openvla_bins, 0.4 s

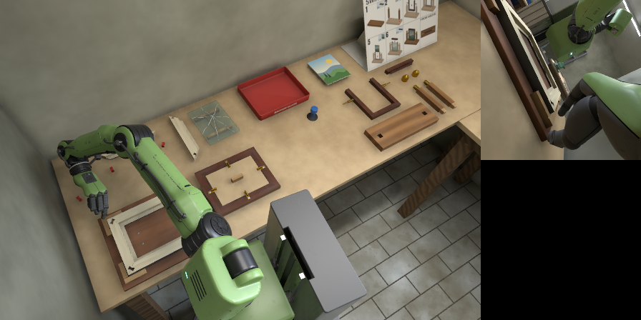R -452 171 1147, 1 96 29, 74 19 -64, 17, tips 17 24 125, 15 68 125, 6 44 74, -10 40 66. Base. Camera 1922, 1 -54 -84

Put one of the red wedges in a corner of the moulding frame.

94 107 145 158 113 154 42 128 129 128 128 128 128 128 128 128 128 128 128 128 128 128
